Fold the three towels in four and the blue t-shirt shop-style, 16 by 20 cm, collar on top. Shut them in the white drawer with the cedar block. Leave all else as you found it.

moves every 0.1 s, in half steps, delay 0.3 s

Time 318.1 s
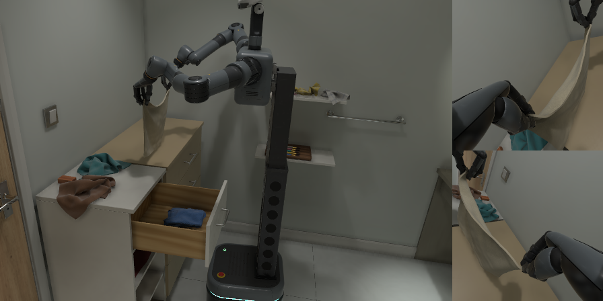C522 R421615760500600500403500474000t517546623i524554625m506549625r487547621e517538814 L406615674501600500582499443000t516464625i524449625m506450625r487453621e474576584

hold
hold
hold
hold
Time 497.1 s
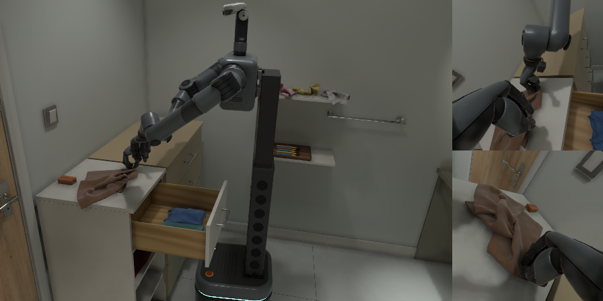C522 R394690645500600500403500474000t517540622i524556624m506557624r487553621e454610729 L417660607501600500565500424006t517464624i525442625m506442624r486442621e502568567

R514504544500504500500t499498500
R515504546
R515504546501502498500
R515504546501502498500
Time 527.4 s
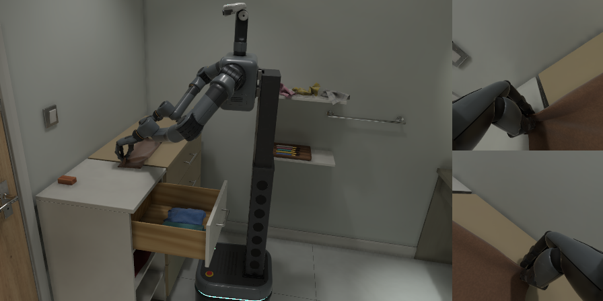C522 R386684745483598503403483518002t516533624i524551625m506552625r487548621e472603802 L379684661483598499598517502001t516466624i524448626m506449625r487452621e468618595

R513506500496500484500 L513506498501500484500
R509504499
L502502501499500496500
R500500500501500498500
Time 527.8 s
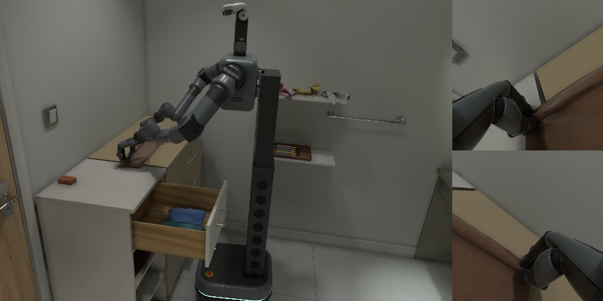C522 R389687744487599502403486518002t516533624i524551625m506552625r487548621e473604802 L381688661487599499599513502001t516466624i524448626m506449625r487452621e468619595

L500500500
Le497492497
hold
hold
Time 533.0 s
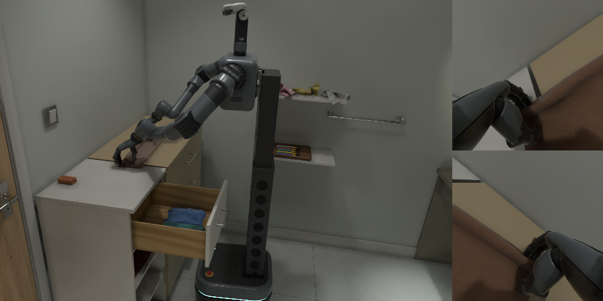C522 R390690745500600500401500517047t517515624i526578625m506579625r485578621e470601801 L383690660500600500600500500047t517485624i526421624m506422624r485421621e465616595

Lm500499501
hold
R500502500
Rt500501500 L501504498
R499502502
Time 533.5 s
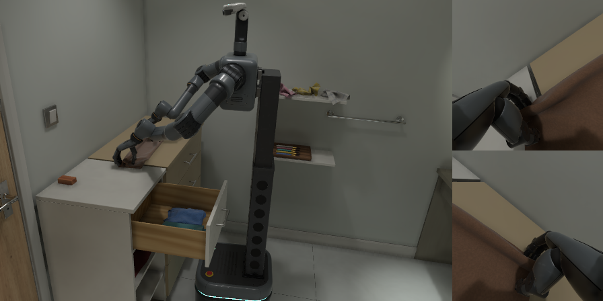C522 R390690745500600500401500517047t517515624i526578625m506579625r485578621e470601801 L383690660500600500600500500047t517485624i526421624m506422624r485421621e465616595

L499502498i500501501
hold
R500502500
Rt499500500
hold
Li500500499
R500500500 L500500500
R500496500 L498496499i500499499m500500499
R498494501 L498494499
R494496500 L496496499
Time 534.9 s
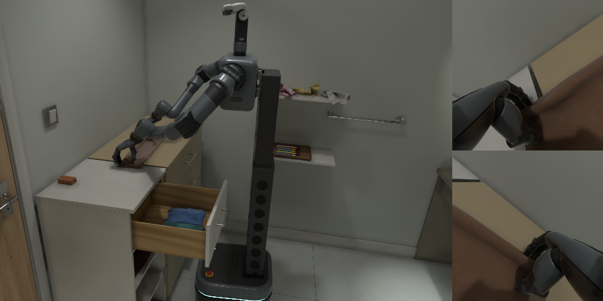C522 R389690745500600500401500517047t517515624i526578625m506579625r485578621e470600801 L382690660500600500600500500047t517485624i526422624m506422624r485421621e465615595

hold
R500500500
Rt501500500
Rt500505500i500495500m500495500r500495500 Lt500495500i500505501m500505500r500505500
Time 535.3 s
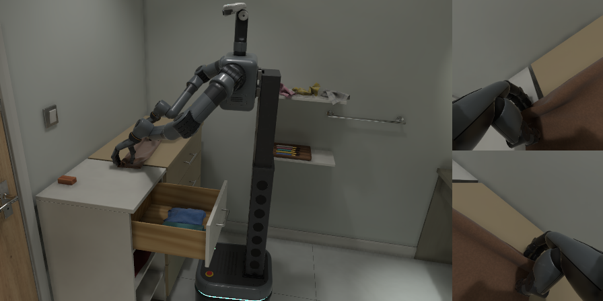C522 R388690745500600500401500517047t516515624i526578625m506578625r485578621e469601800 L381690660500600500600500500047t517485624i526422624m506422625r485421621e464616596

hold
Rt500505500i500495500m500495500r500495500 Lt500495500m500506500r500505500
Rt500504500i500495500m500495500r500495500 Lt500496500i499506500m500506500r500505500
Rt500504500i500495500m500495500r500495500 Lt500496500i499507500m500506500r500505500
Rt500504500i500495500m500495500r500495500 Lt500496500i499507500m500506500r500505500
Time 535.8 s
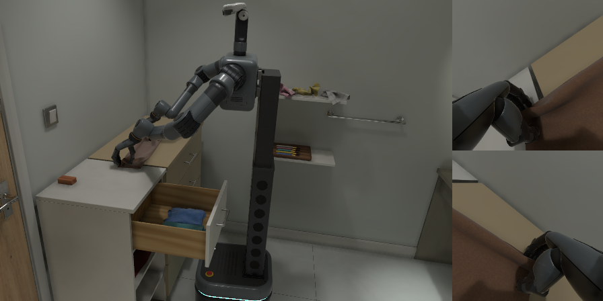C522 R387690745500600500401500517039t517519624i526574625m506574625r485574621e469601800 L381690660500600500600500500039t517481624i526426625m506426625r485425621e464616596

Rt500505500i500495500m500495500r500495500 Lt500496500i499507500m500506500r500505500
Rt500505500i500495500m500495500r500495500 Lt500496500i499507500m500506500r500505500
Rt500505500i500495500m500495500r500495500 Lt500495500i499507500m500506500r500505500
Rt500506500i500495500m500495500r500495500 Lt500495500i499508500m500506500r500505500
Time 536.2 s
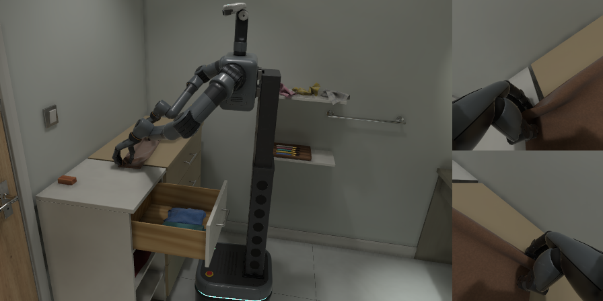C522 R388690745500600500401500517031t517522624i526569625m506569625r485569621e469601800 L381690660500600500600500500029t517477624i525432625m506432625r485430621e464616596

Rt500506500i500495500m500495500r500495500 Lt500495499i499508499m500506499r500505500
Rt500506500i500495500m500495500r500495500 Lt500495500i499508499m500506499r500505500
Rt500506500i499494500m500494500r500495500 Lt500495500i499507499m500506500r500505500
Rt500507500i499494500m500494500r500495500 Li499506499m500505500r500505500
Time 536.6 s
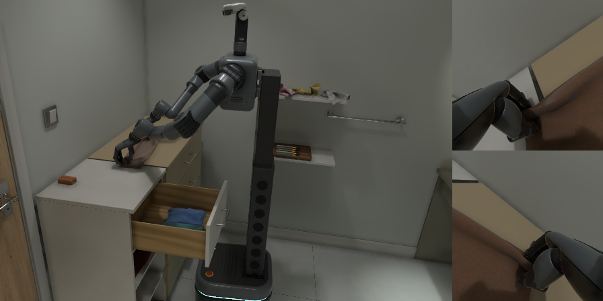C522 R388690745500600500401500517020t517527624i525563625m506563625r486563621e469601800 L381690660500600500600500500016t517473624i525440626m506439625r486437621e464616596

Rt500507500i499494500m500494500r500495500 Lt500494500i499506499m500505500r500505500
Rt500507499i499493499m500494499r500495500 Lt500492500m500506500r500505500
Rt500508499i499492499m500493499r500495500 Lt500497499m500506499r500505500
Rt500504499i499492498m500493499r500494500 Lt501487497i499507498m500505498r501507500
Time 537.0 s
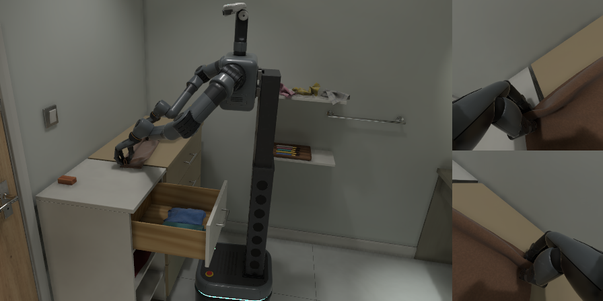C522 R387690745500600500401500517005t517534624i524557625m506556625r487556621e469601800 L381690660500600500600500500006t517470624i524448625m506446625r487443621e464616596

Rt501509497i500495498m500497498 Lt502479493i499512495m500507496
Rt502518495i499490497m500494497 Lt502473491i499515494m500508496
Rt503526491i499487495m500492496
Rt503527490i499485494 Lm500508496
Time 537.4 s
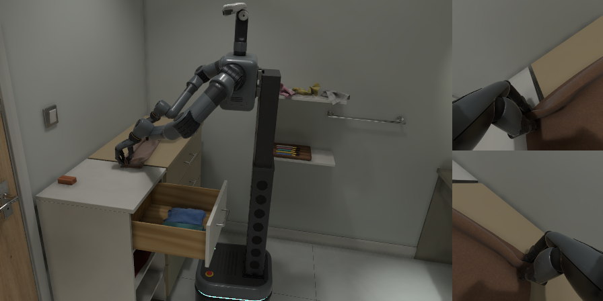C522 R387690745500600500401500517003t516534625i524553626m506553626r487550621e469601800 L381690660500600500600500500004t517469625i524450625m506449626r487450621e464616596

Rm500491495
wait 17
R500496500 L500496500
R500482500e498480499 L500484500e500482500
R500464500e498464499 L500466500e500464500
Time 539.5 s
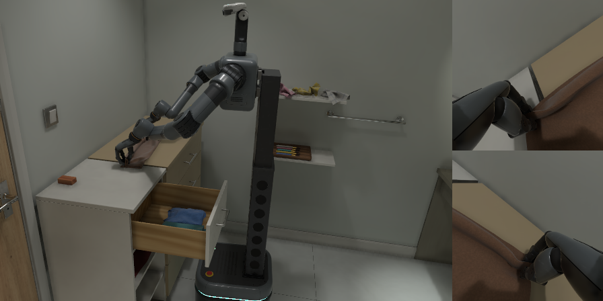C522 R388690745500600500401500517001t516536625i524553626m506553626r487548621e469601800 L381690660500600500600500500003t517469625i524450625m506449626r487453621e464616596

R500452500e498456499 L500452500e498454499
R502452501e499456502 L502450499e499456498
R500454500e500458500 L501454498e501458498
R501464498e499462498 L500464500e499462502
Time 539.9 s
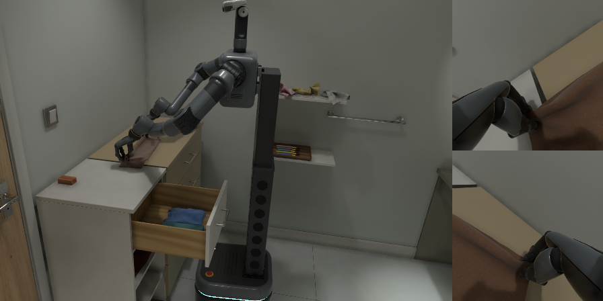C522 R387684745500600500401500517001t516536625i524553625m506554626r487548621e469597800 L381684660500600500600500500003t517469625i524450625m506449626r487453621e464612595

R501480498e497472495 L499478502e501470504
R500494500e497490495
hold
hold
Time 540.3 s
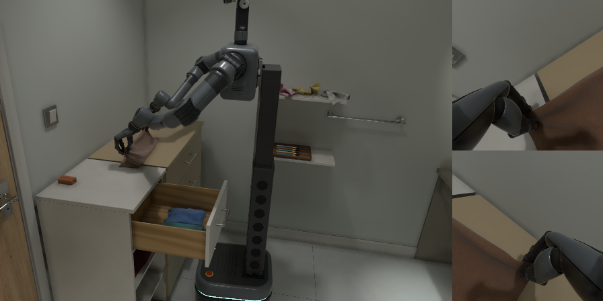C522 R387676745500600500401500517001t516536625i524553625m506554626r487548621e469587801 L381676660500600500600500500003t517469625i524450625m506449626r487453621e464602595

hold
hold
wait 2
R506488500 L504488499
R513474500 L508474500500502500500
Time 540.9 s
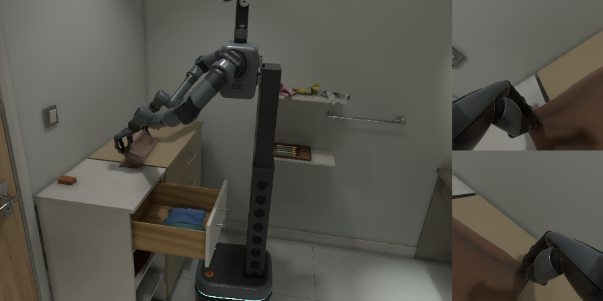C522 R387675745500600500401500517001t516536625i524553625m506554626r487548621e469586800 L381675660500600500600500500003t517469625i524450625m506449626r487453621e464601596

R520460498500502500500 L513462500
R524452497 L519452500500504500500
R526446496 L521444498
R530442497502502499500 L521442500500504500500
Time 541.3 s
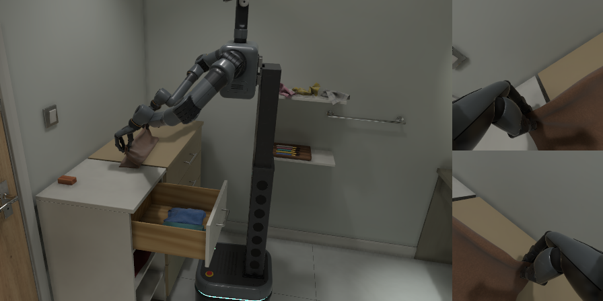C522 R389671745500600500401500517001t516536625i524553625m506554626r487548621e470584802 L382671660500600500600500499003t517469625i524450625m506449626r487453621e464600594

R532442497e512462521 L521442500501504498500e503468476
R530442497 L523442501501504498500e501462475
R532442497 L525442501500506500500e505466476
R539444497500502500500 L527442500
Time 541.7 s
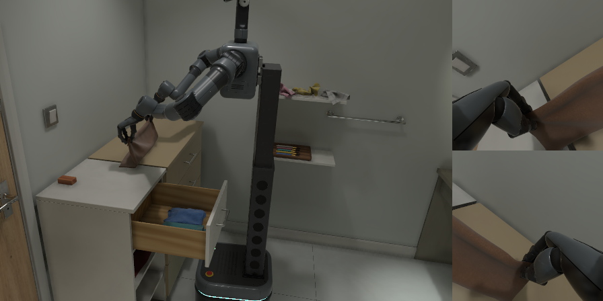C522 R395659745500600501402500519001t516536625i524553625m506554626r487548621e473579806 L386659660499600500600501497003t517469625i524450625m506449626r487453621e466595589

R540444498 L527442500500504500500
R539444497501502498500 L527444500499504498500
R534442498 L523442501499504498500
R527442500 L518442501500504500500
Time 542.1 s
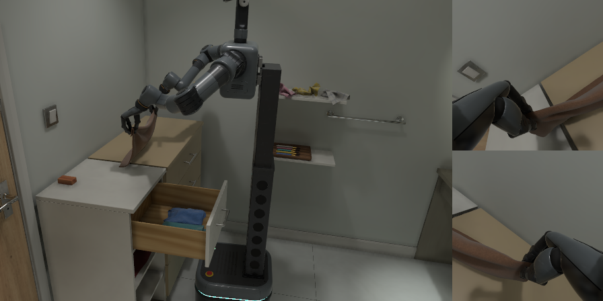C522 R402648744499600501402499519001t516536625i524553625m506554626r487548621e477571811 L391648660499600500600501494003t517469625i524450625m506449626r487453621e467588584

R521442500500502500500 L512440502500504500500
R515440500e512460508 L510440503e497464491
R510442501501502498500 L506442502500502500500
R508448502 L504448501500504500500
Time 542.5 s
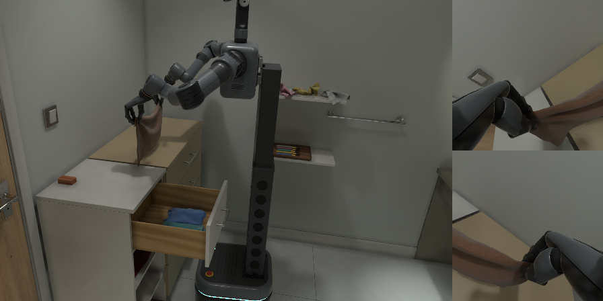C522 R410634744500600501402499520001t516536625i524553625m506554626r487548621e481565814 L397634660500600500600500491002t517469625i524450625m506449626r487453621e469581580

R504460499 L501460502
R502472501500502500500 L499472502
L499486502
R500498500
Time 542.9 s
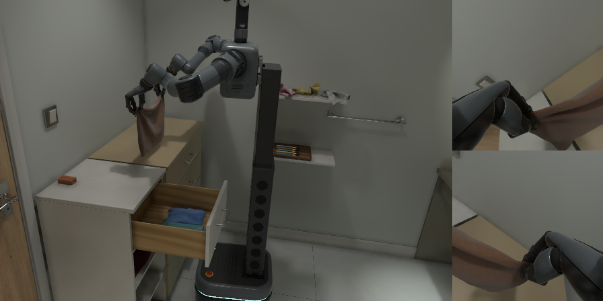C522 R412622744500600501402500522001t516536625i524553625m506554626r487548621e484557816 L398622661500600500599500488002t517469625i524450625m506449626r487453621e468574579

R500500500 L500500500
hold
hold
hold
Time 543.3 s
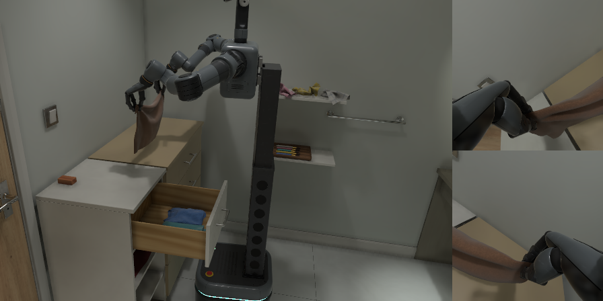C522 R412620744500600501403500523001t516536625i524553625m506554626r487548621e484555816 L398620661500600500599500488002t517469625i524450625m506449626r487453621e468573579

hold
hold
hold
hold
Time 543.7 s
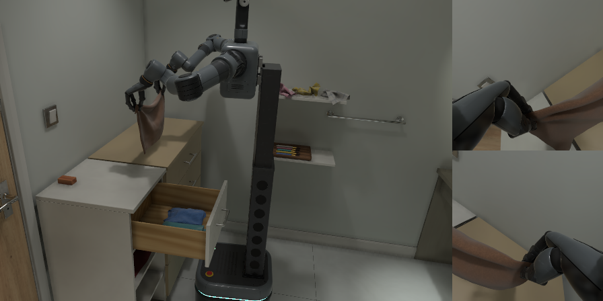C522 R412619744500600501403500523001t516536625i524553625m506554626r487548621e484555816 L398619661500600500599500488002t517469625i524450625m506449626r487453621e468573579

hold
hold
hold
hold
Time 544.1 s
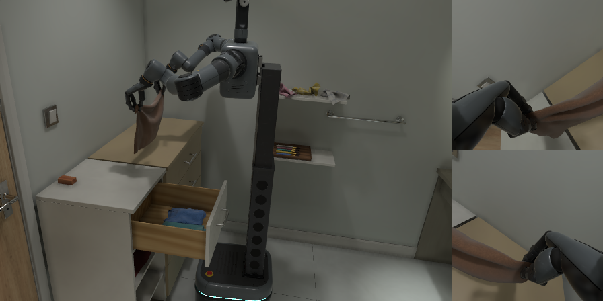C522 R412620744500600501403500523001t516536625i524553625m506554626r487548621e484555816 L398620661500600500599500488002t517469625i524450625m506449626r487453621e468573579

hold
hold
hold
hold
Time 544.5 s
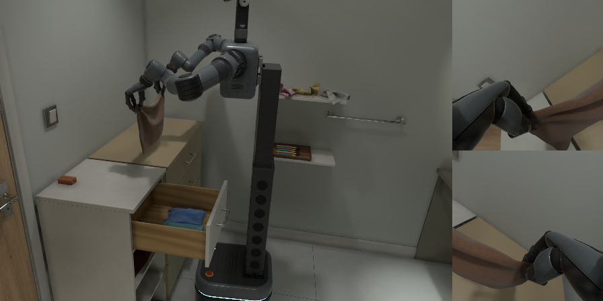C522 R412620744500600501403500523001t516536625i524553625m506554626r487548621e484555816 L398620661500600500599500488002t517469625i524450625m506449626r487453621e468573579

hold
hold
hold
hold
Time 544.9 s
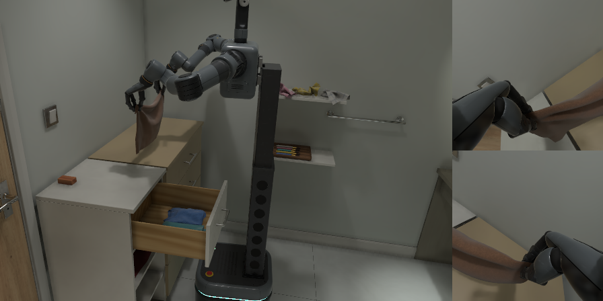C522 R412620744500600501403500523001t516536625i524553625m506554626r487548621e484555816 L398620661500600500599500488002t517469625i524450625m506449626r487453621e468573579

hold
hold
hold
hold
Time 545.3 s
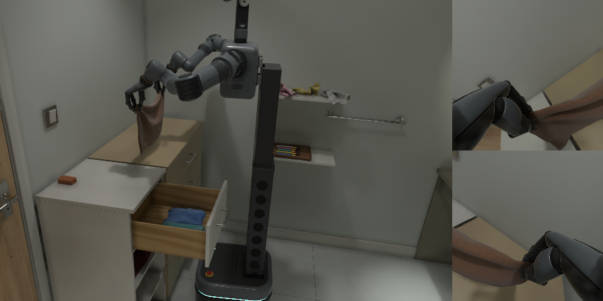C522 R412620744500600501403500523001t516536625i524553625m506554626r487548621e484555816 L398620661500600500599500488002t517469625i524450625m506449626r487453621e468573579

hold
hold
hold
hold
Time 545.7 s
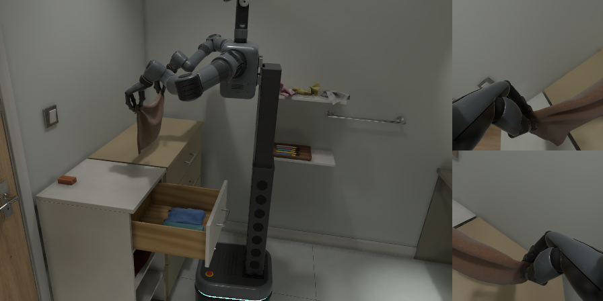C522 R412620744500600501403500523001t516536625i524553625m506554626r487548621e484555816 L398620661500600500599500488002t517469625i524450625m506449626r487453621e468573579

hold
hold
hold
hold
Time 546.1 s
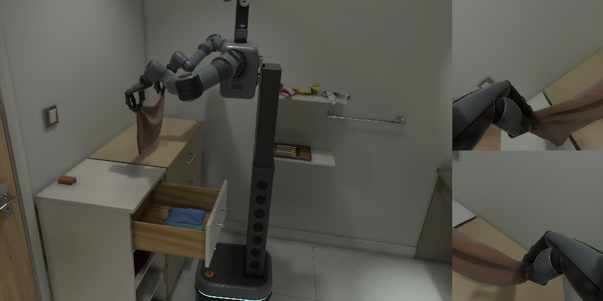C522 R412620744500600501403500523001t516536625i524553625m506554626r487548621e484555816 L398620661500600500599500488002t517469625i524450625m506449626r487453621e468573579

hold
hold
hold
hold
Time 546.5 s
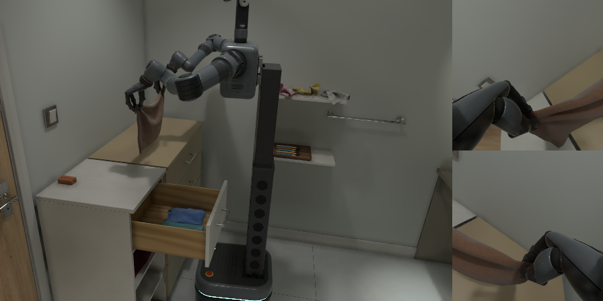C522 R412620744500600501403500523001t516536625i524553625m506554626r487548621e484555816 L398620661500600500599500488002t517469625i524450625m506449626r487453621e468573579

hold
hold
hold
hold
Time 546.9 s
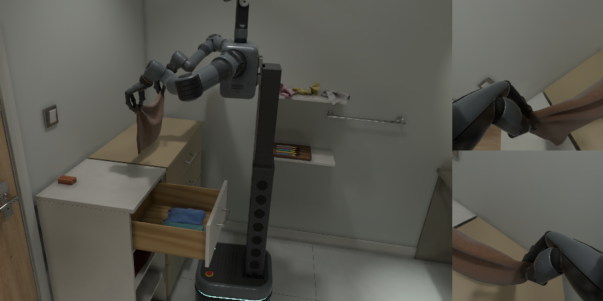C522 R412620744500600501403500523001t516536625i524553625m506554626r487548621e484555816 L398620661500600500599500488002t517469625i524450625m506449626r487453621e468573579

hold
hold
hold
hold
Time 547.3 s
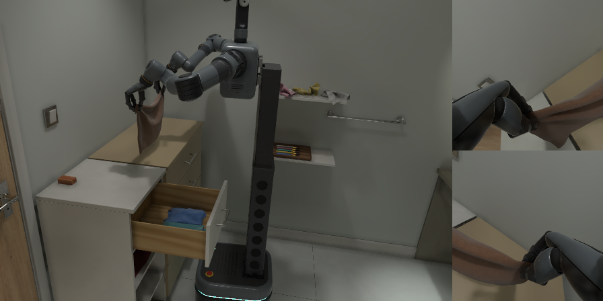C522 R412620744500600501403500523001t516536625i524553625m506554626r487548621e484555816 L398620661500600500599500488002t517469625i524450625m506449626r487453621e468573579

hold
hold
R506510500 L507510498
R511520499498498499500 L513520498
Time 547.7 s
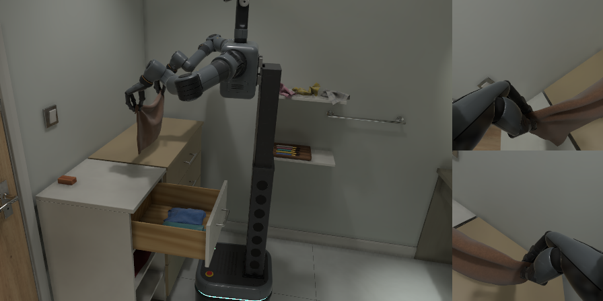C522 R412620744500600501403500523001t516536625i524553625m506554626r487548621e484555816 L398620661500600500599500488002t517469625i524450625m506449626r487453621e468573579

R513532498 L513532498
R509540499 L509540499
R496548501 L496548501
R482548505 L480548502
